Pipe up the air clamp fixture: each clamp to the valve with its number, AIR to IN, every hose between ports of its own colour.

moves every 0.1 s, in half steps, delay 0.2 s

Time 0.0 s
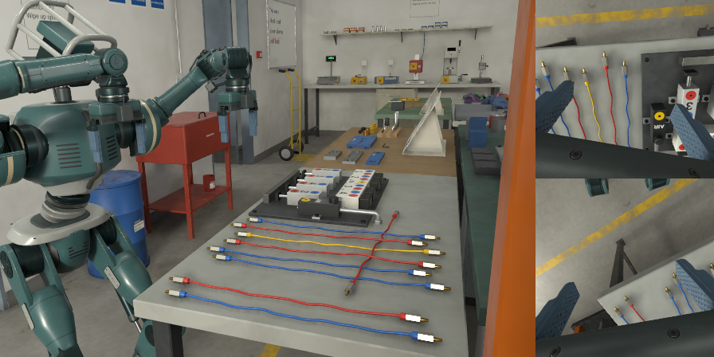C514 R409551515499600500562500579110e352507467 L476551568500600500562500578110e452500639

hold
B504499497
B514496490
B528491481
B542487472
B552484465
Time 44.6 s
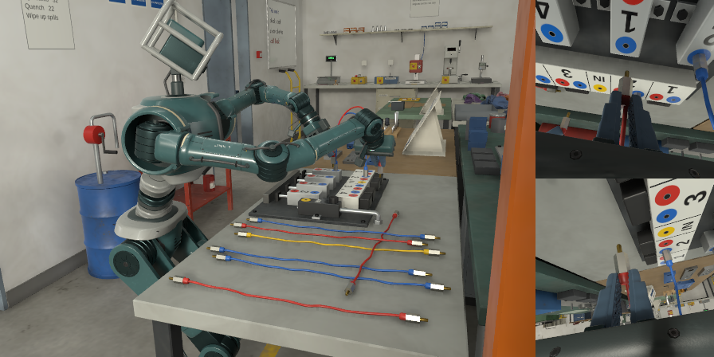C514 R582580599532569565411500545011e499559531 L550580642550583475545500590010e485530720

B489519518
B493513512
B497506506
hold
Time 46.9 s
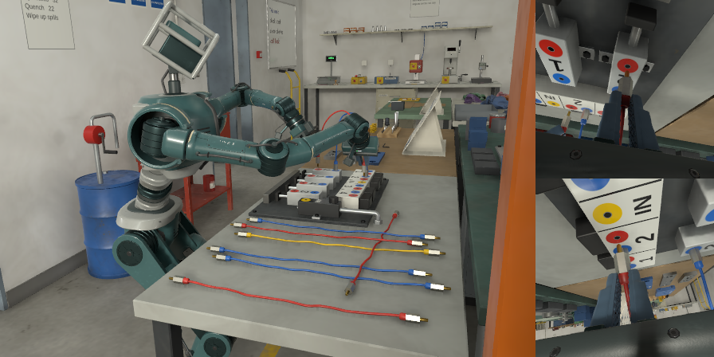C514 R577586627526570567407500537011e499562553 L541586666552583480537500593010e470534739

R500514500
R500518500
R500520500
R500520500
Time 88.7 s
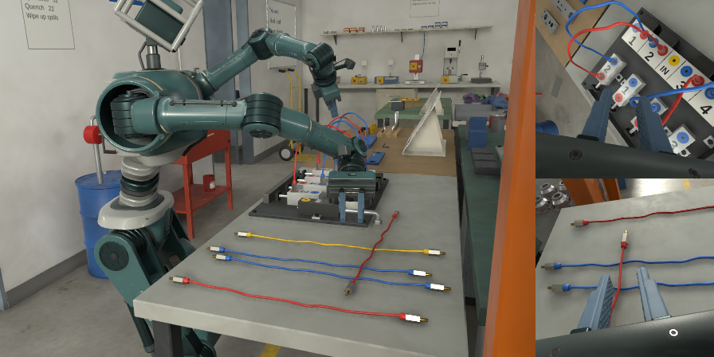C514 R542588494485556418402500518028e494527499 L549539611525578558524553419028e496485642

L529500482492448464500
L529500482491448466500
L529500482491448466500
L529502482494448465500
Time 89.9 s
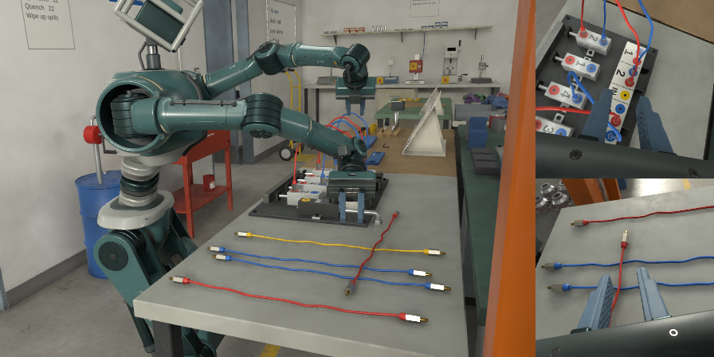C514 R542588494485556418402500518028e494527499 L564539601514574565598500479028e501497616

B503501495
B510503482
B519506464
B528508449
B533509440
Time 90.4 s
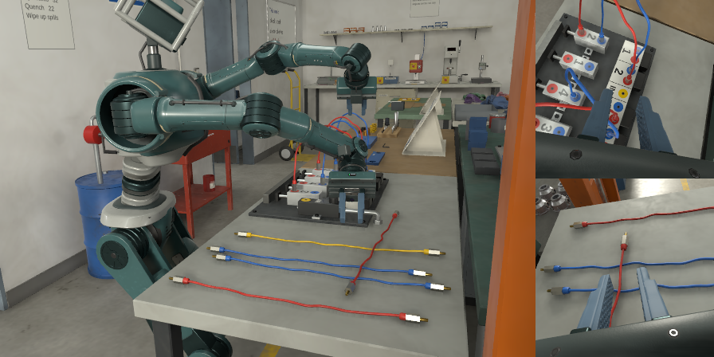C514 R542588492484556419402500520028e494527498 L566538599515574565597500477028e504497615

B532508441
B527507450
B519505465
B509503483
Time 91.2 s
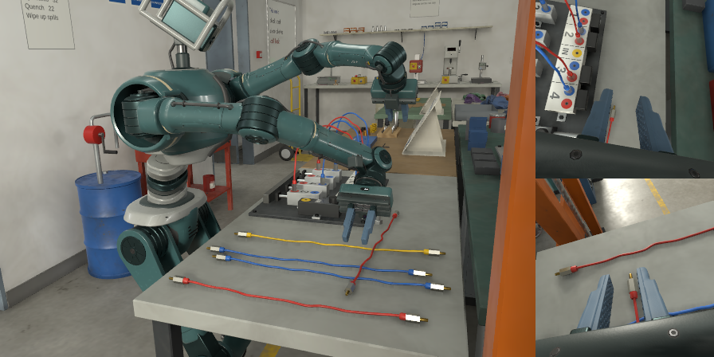C514 R539588466465556425409500542028e493527483 L586539564530574560590500456028e529497594

hold
hold
R498502499 L500516500
R497508498 L500538497
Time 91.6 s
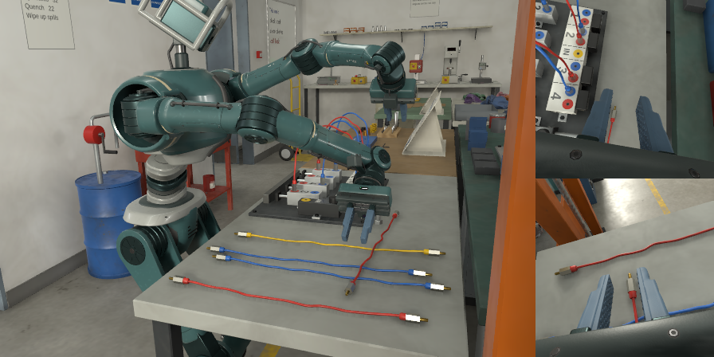C514 R538588466466556425409500542028e493527483 L586539565530574560590500456028e529497594

R494516495500502500500 L500570497
R492524494 L500598497
R495532494500502500500 L499618494
R496538495 L499626494500502500500
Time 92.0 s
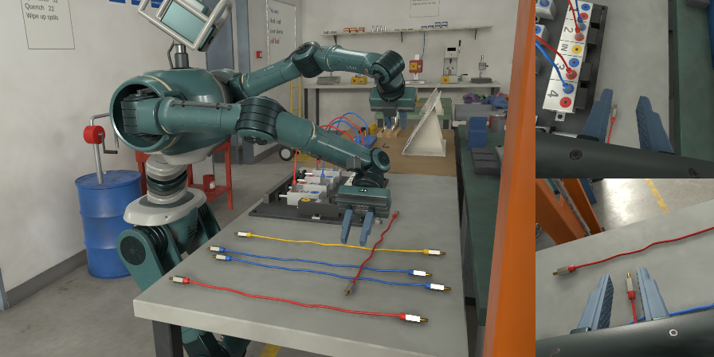C514 R538590466465556425409500542028e493527483 L586547564530574560590500456028e530500595

R498536499 L499630494
R499528502 L498628496
R500520500 L498622496
R500512500 L498610496
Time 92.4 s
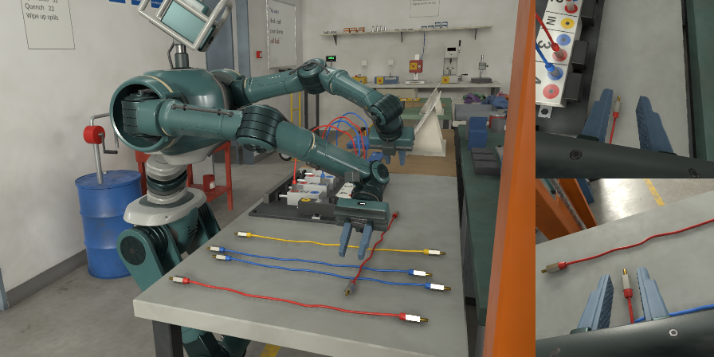C514 R537597465464556425410500543028e493532483 L586573563530574560589500455028e533513593

R500506500e500504500 L498582499e496562489
Re500502503 L498550499e501542496
L502522501
L502506501
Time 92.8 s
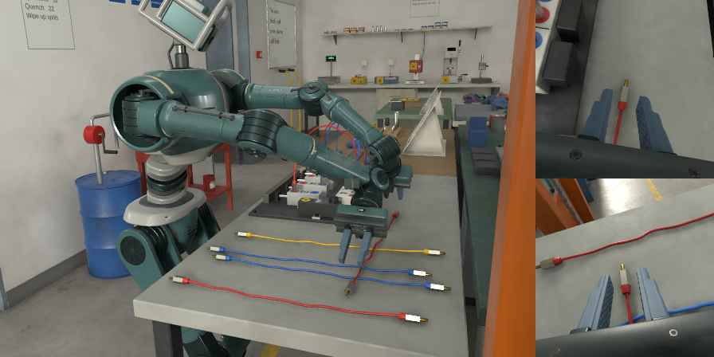C514 R537600465465556425410500543028e493534484 L585596562530574560589500455028e533528589

hold
hold
R501508496 L502508501
R502520491 L503518502
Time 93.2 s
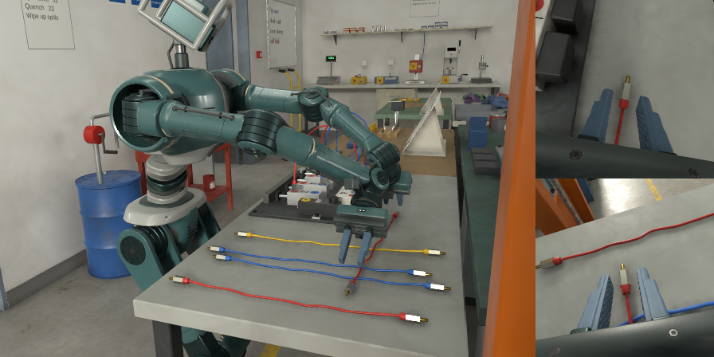C514 R537600465465556425410500543028e493534484 L586599563530574560589500455028e533530589

R501538488 L506534502
R503548487 L508544503
R502542491 L505540504503500500500
R502528497 L502528501e488532493
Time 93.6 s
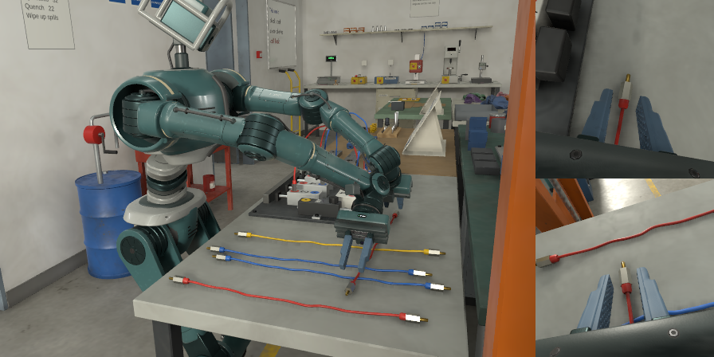C514 R537604463465556425410500543028e493537485 L586602563530575559589500455028e532534588

R500516500 L500514500
R500508500500502500472 L499506502500500500472
L500502500
R500500500500500500500
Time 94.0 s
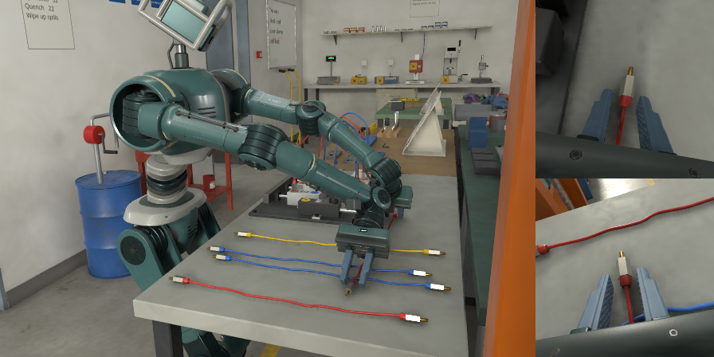C514 R537611462464556425410500543028e493542488 L587609563530574560589500455028e530540586

hold
hold
hold
hold
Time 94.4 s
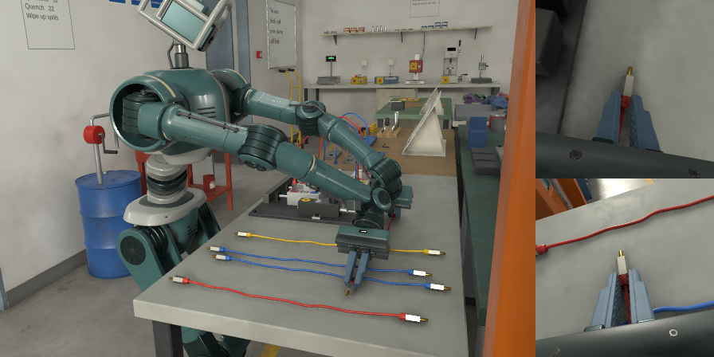C514 R537611462464556425410500543011e493542488 L587609563531574560589500455011e530540586

hold
R500484503 L498486499499498502500
R502462507503500500500 L498466496496498502500
R505426514511500496500 L497430498489500504500
R504400521519500492500 L492402501482500507500
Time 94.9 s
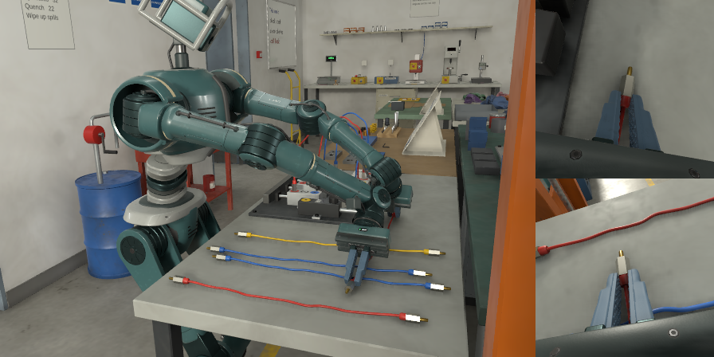C514 R537609463464556425410500543010e493542488 L587607563530574560590500455011e530540586

R505380526524500488500 L491382506477498510500
R504374528527500488500 L491374506473498512500
R507372528530498487500e470398470 L491372506472498514500
R505372529531498489500e471392485 L488372506473498512500
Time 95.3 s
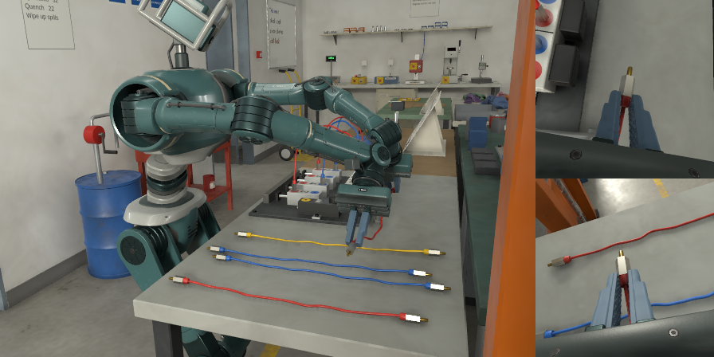C514 R538587467469568434410500543010e490526479 L585586564525583550590499456011e537523598

R506372535531500489500e468400496 L487372507473498512500
R508378546533500487500e472416504 L487372507472498514500
R514398574534498486500e481432515 L484376511472498514500
R519424603535498484500e492446527 L478380519470498513500
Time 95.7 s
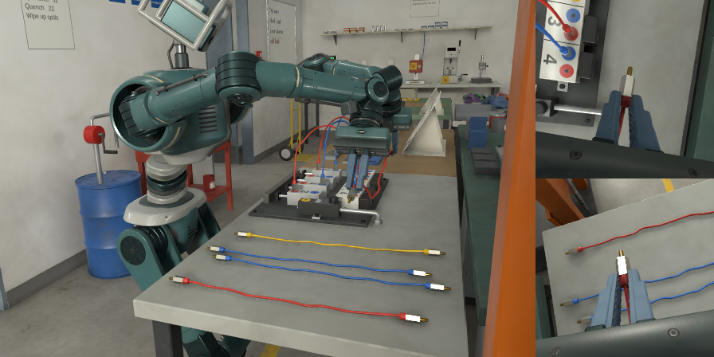C514 R540560474476584451409499542010e484505474 L582559565517593531590498457011e538507612

R524458627534498486500e507470533 L457398540469498514500
R524484637533498487500 L437422563465498516500
R525498642531500486500 L424456580468498516500
R525502642531500486500 L418482588471498515500
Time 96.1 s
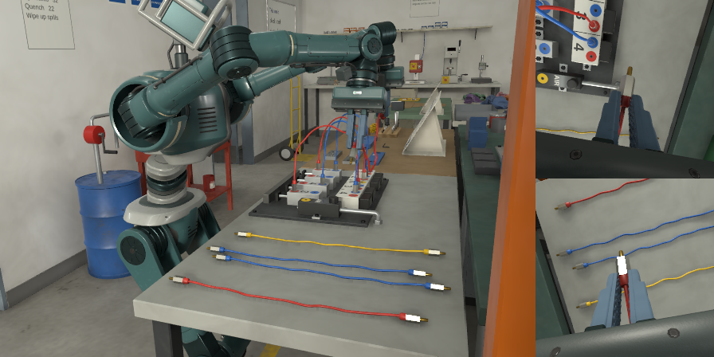C514 R544546497487596474408498540010e482493479 L575535571507599510591498458011e536497627

R526502641530498487500 L412496592472498514500
R526502641530498487500 L410498592472498514500
R526500641530500487500 L410500592472498514500
R525500642531500486500 L411502593473498515500
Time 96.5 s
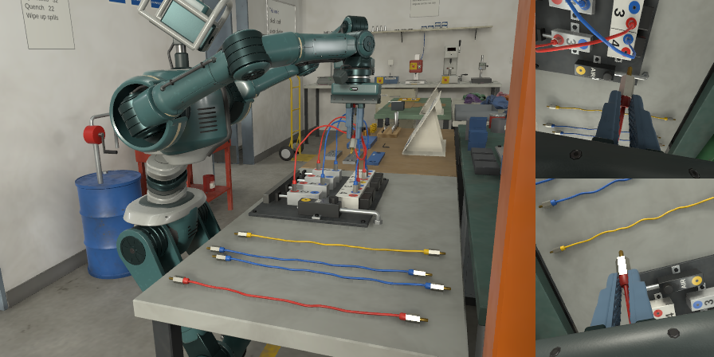C514 R549546527496600495408498539010e487494487 L557531590498599487591497460011e530501658

R524504639531498486500 L411506593473498515500
R524514637532498484500 L415518588472498514500
R525540625535498484500 L424550576468498516500
R521572607538498484500 L439582559467498517500
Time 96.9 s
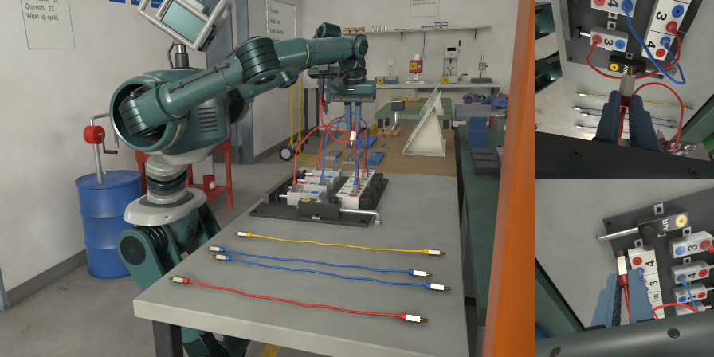C514 R554547557506598517408499538010e493498498 L538532609489594467592498461011e514512683

R516604575535498484500 L460608535468498516500
R513622545531500486500e506544482 L478622516472498514500e411544530
R509626524526500489500e506582472 L487628507476498512500e437532517
R507616513520500490500e508602476 L490626507477498510500
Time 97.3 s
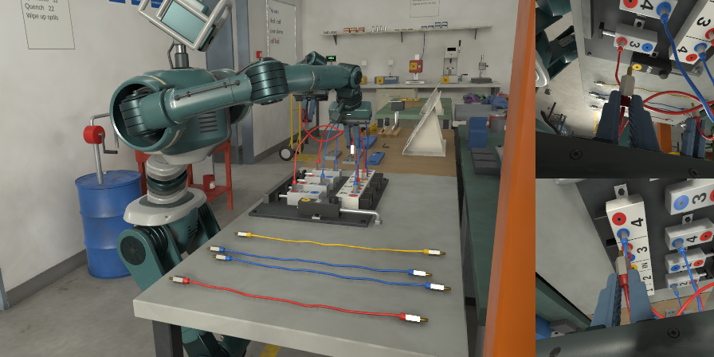C514 R558563578516590542407499537010e497509501 L526550620479581445593499463011e489527699

R502590507 L494620505480498507500
R500556500 L494612505485498506500
R498526499 L495582506493500502500
R501510498 L498552503
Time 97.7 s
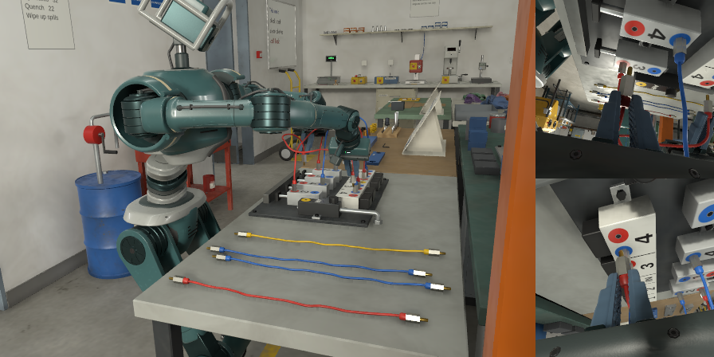C514 R559584581520583552407500537010e498525497 L524576620473568432593500464011e479531702

L500524500500500500500
hold
hold
hold
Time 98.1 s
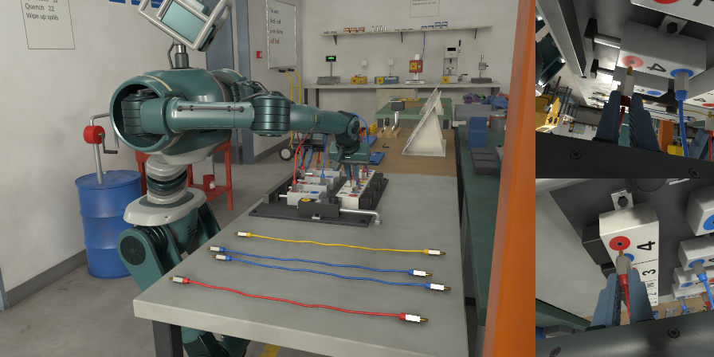C514 R559587581520583552407500537010e498526498 L524586620473566430593500464011e480530702

hold
hold
hold
hold
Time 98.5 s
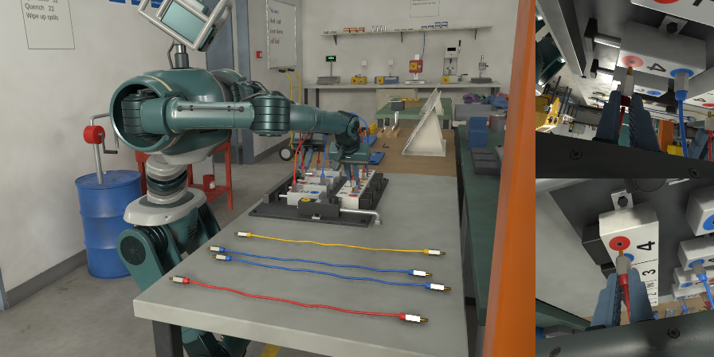C514 R559587581520583552407500537010e498526498 L524586620473566430593500464011e480530702

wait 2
R498502499
R498508499
R500514500
R500516500
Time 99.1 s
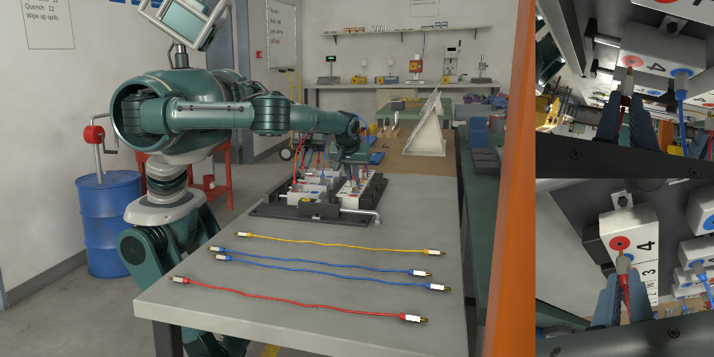C514 R559587581520583552407500537010e498526497 L524586620473566430593500464011e480530702

R500516500
R500518500
R500520500
R500522500
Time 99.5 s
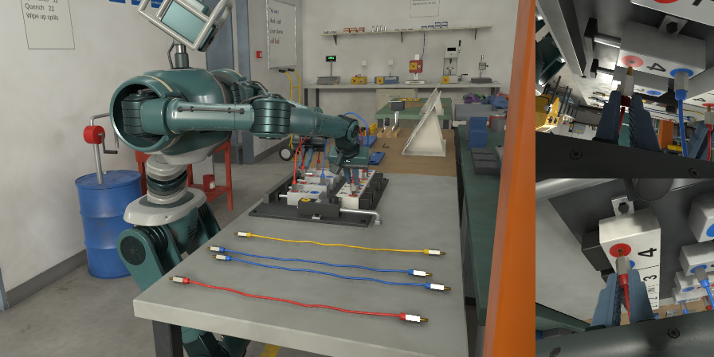C514 R559590581520583552407500537010e498528498 L524586620473566430593500464011e480530702

R500530500500498500500
R500534500
R500540500
R500548500
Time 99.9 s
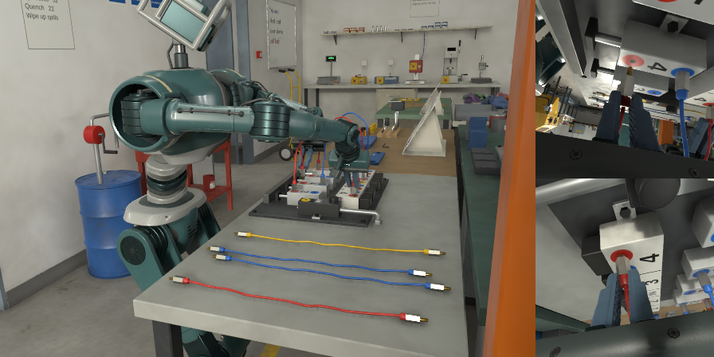C514 R559592581521582553407500537010e498530498 L524586620473566430593500464011e480530702

R500552500
R500550500
R498544499
R498524499
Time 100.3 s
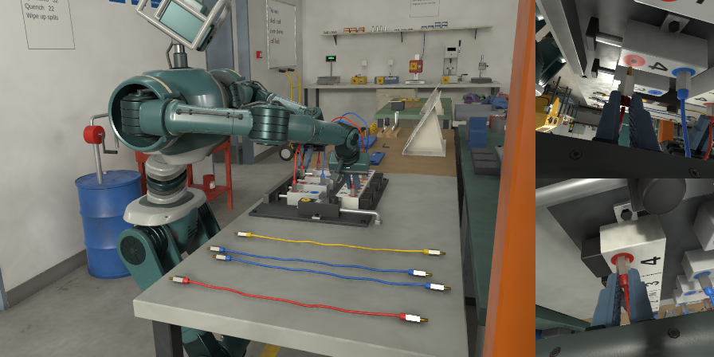C514 R559593581522581554407500536010e498532497 L523586620473566430593500464011e480530702

R498506499
R498502499
R498500499
hold
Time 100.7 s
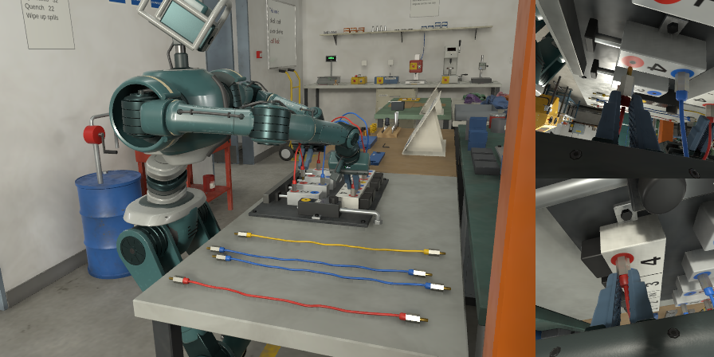C514 R559593581521582553407500536010e498531497 L524586621473566430593500464011e480530702

hold
R498500499500500500518 L500502497501500498500
L499506494502500497500
R498502499 L499508494
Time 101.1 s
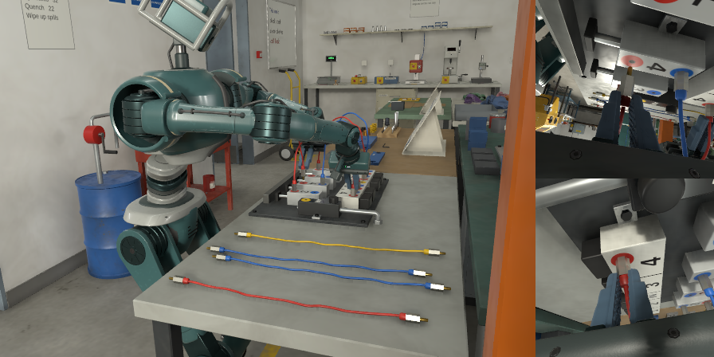C514 R559593581520583552407500536010e498531498 L524586620473566430593500464011e480530702

L500510497
L500510500
L499510502
L499514502
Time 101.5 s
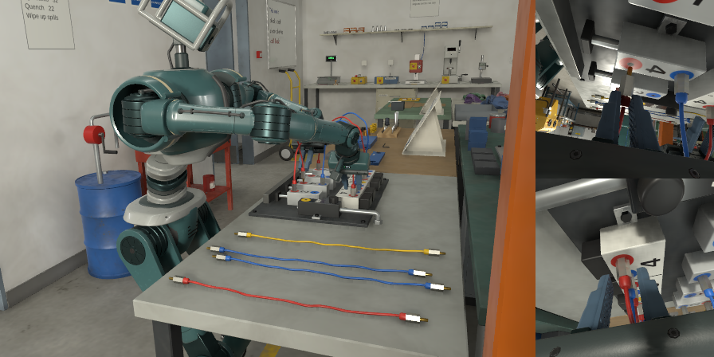C514 R559594581520583552407500536028e498531498 L524587619474567431593499464011e481530701

R500496500 L500518500
R496482492 L500520500
R493464482 L500526500
R489440469 L500528500
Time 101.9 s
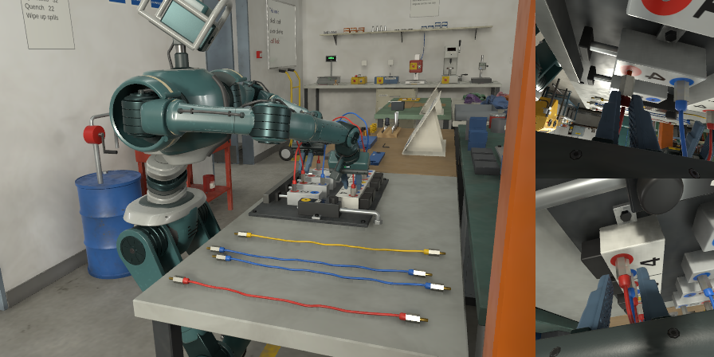C514 R559593581520583552407500536028e498531498 L524590620474567431593499464011e482530701

R487422465 L500534500
R490430470 L499536502
R495450481 L499540502
R499476492499500502500 L499542502
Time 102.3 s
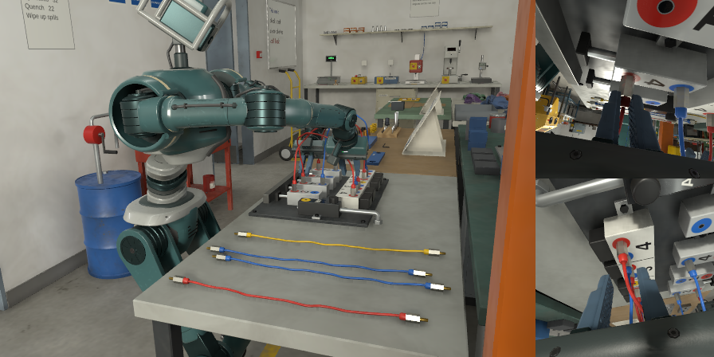C514 R556579574521583552407501536028e496523491 L524592619473565429593499464011e483530701

L499538502
L499520502
L500502500e492508501
L498498499
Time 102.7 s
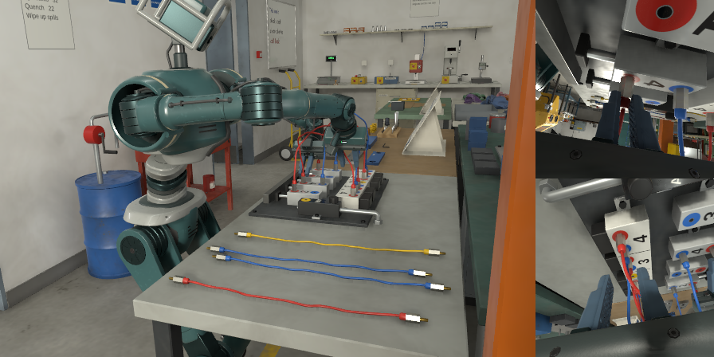C514 R555574573521583552407500537028e495519488 L524592620473564428593499464011e483529701

hold
hold
hold
L498498499500500500517
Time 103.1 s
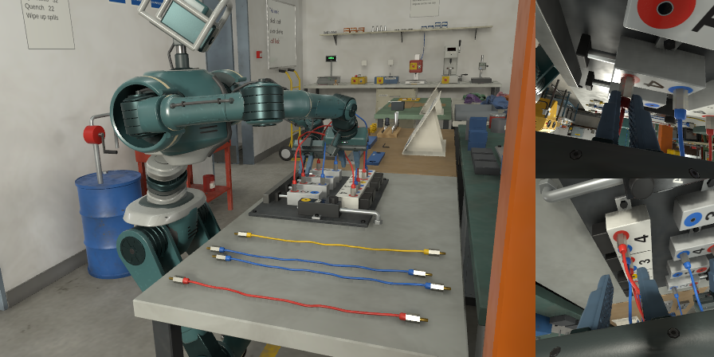C514 R556575573520583552407500536028e495519488 L524592620474567431593499464011e482531701

hold
hold
hold
L502500501
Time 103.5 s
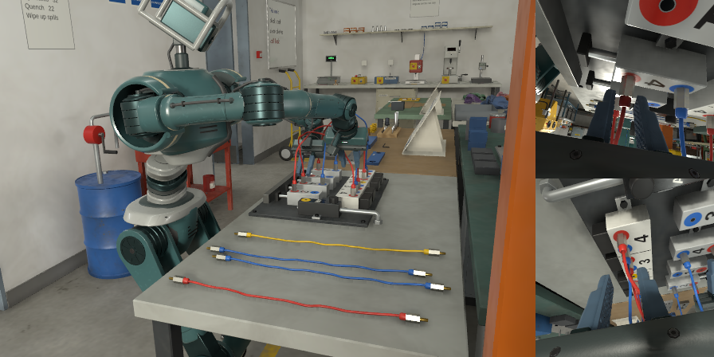C514 R555575573520583552407500536028e495519488 L524592620474567431593499464027e482531701

R496502499500492497500 L504492508
R489504494496482495500 L506482515
R479506489494468491500 L510462523501502498500
R470508487494454485500 L515442527502504494500
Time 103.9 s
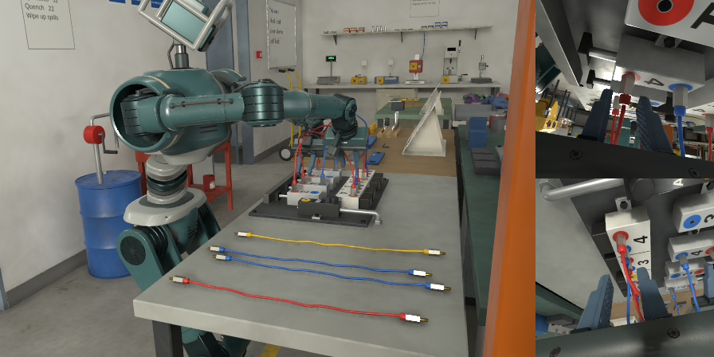C514 R555575572519583552405502533028e495520488 L524590621474567431593499464028e482531701

R462510484492444481500 L516420515505510486500
R461510482490442480500 L517406498509516479500
R460510480489440481500 L515402484511518476500
R460510480489440481500 L514402475512520474500
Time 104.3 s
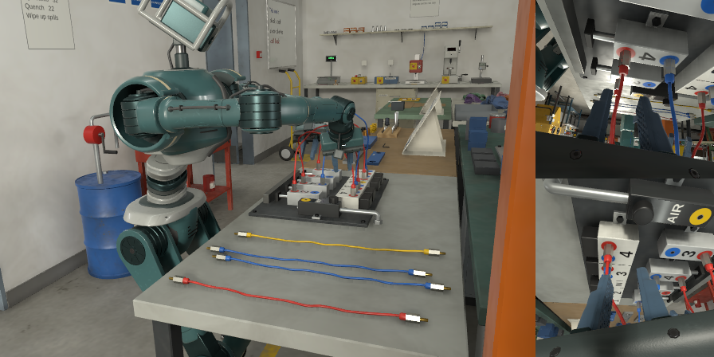C514 R548577569511584553401514498028e493523484 L527577625475571434591494459028e478531702

R462512481492440481500 L515402471512520471500
R462512481492440481500 L515402464512522471500
R461510478495438481500 L518412453513524470500
R460510480497438480500 L523424440514524468500
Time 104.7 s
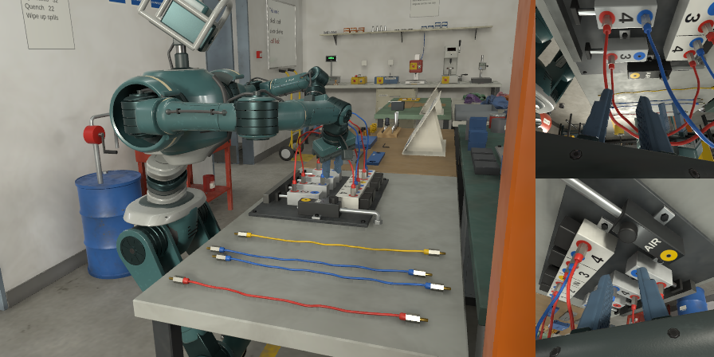C514 R540579565500587550414525455028e491525481 L531556620483582445582480446028e485529700

R460510480502438484500 L530444425514524465500e585450454
R461510482504438485500 L535462411513524467500
R462508481507438485500 L537480405513522470500
R462510481508438486500 L537494402512520471500
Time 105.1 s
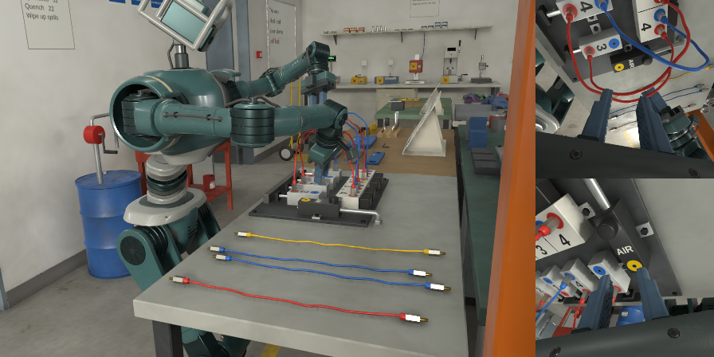C514 R531581561490588547447535423028e489528477 L536541607495590456564469429028e502521693

R462510481510438487500 L538500401512520471500
R459510481510438487500 L538502401512520471500
R460508480509438484500 L538504401513520470500e558456408
R462508481511440486500 L538502401513520470500e549458406
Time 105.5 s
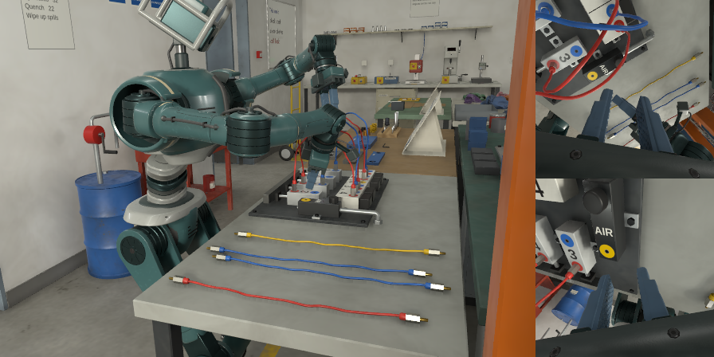C514 R523583557478587545490544411028e487532474 L544540586509593465545465418028e520510678

R462508481515440487500 L538500401510520470500e541464403
R462510481518440486500 L538502401510520470500
R462510481521440489500 L538502401512520471500
R461508482526442489500 L538500401512520471500
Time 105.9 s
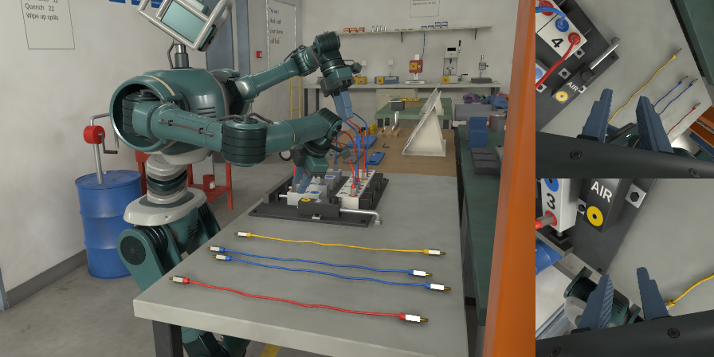C514 R515584552468585541534551421028e485536472 L552540565524593471524465409028e531501657

R461508482527444491500 L540500402512520471500
R462508481526444489500 L540500402513520470500
R462506481526442489500 L540500402513520470500
R462506481527442491500 L540500402512520471500
